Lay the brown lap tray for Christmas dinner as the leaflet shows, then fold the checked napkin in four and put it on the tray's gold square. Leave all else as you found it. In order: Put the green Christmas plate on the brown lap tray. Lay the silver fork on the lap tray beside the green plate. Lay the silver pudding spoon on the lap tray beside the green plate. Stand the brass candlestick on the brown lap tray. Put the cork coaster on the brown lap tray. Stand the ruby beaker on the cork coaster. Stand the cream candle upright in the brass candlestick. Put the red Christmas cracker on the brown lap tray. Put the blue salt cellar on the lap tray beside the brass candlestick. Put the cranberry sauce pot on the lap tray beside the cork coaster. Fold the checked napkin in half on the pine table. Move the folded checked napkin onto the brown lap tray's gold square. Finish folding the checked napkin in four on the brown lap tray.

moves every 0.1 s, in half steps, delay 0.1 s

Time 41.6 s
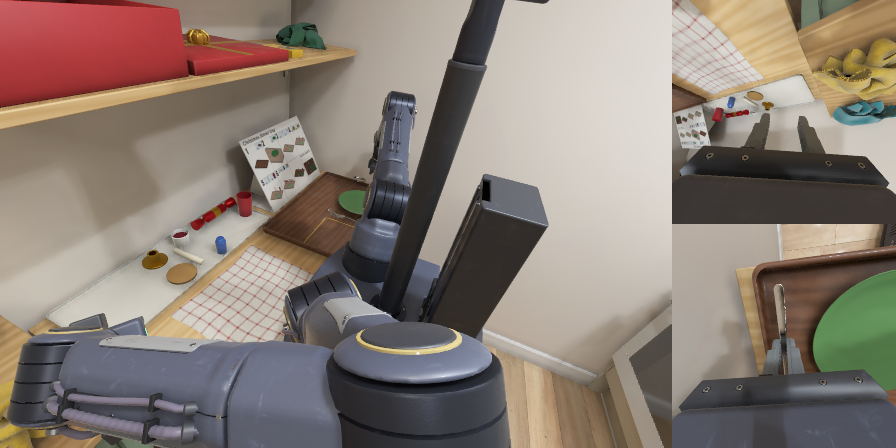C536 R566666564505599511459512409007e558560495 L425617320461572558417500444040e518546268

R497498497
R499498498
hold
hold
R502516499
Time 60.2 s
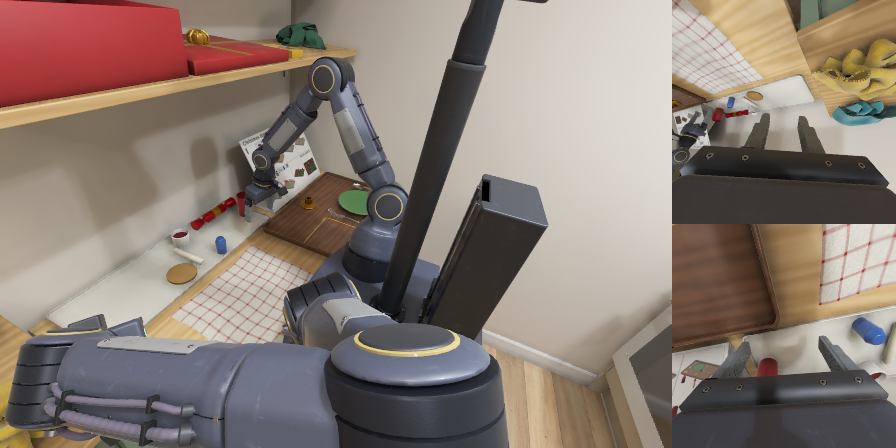C536 R449658471486599508446499416098e504537453 L425617320461572558417500444040e518546268

R434498412500528500500
R434500412500526500500
R435502413498526501500
R435504413498528501500
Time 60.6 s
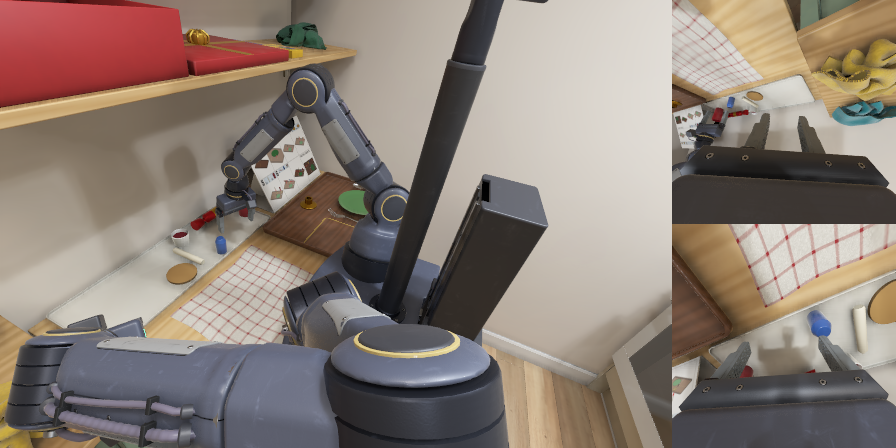C536 R434657451489599511430500429098e492540436 L425618320461572558417500444040e518546268

R435504413500528500500
R434506412500526500500
R432506410497526500500
R435506413497528500500
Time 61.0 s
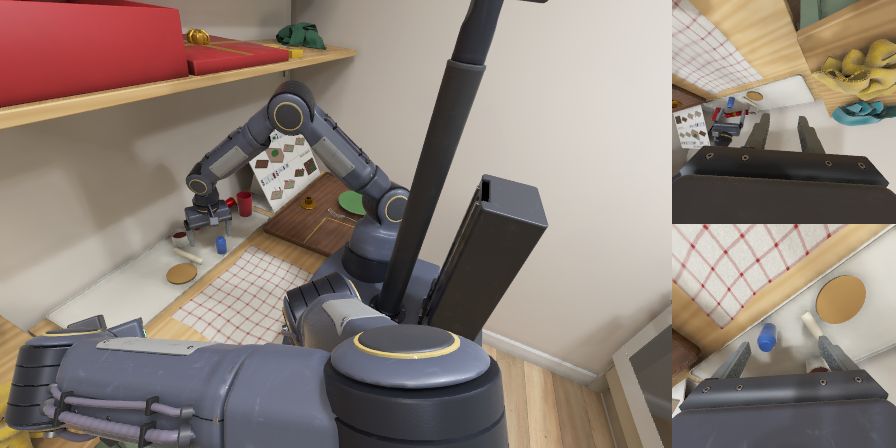C536 R419659432492599513417500444098e484548420 L425618320461572558417500444040e518546268

R435506413500528500500
R444506427500522500500
R456504440498518501500
R477500467498512501500
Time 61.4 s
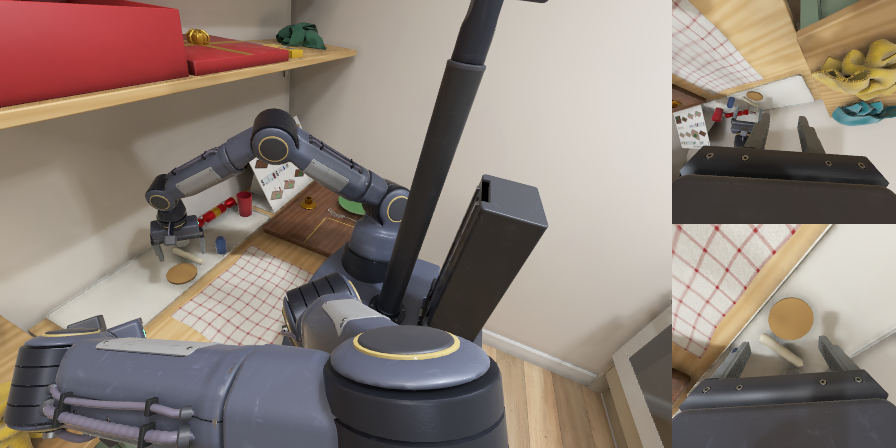C536 R406660415495599513408501461098e476560407 L425618320461572558417500444040e518546268

R492498488
hold
hold
hold
hold
